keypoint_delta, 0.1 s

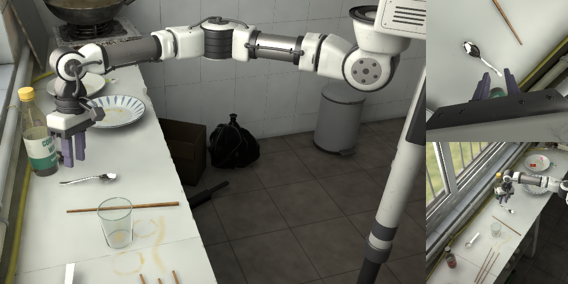R -318 562 788, -7 98 -16, -35 -18 -92, 31. Camera 638, 1 54 84, 100 -1 0

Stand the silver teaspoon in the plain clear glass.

R495514492482497526510507518
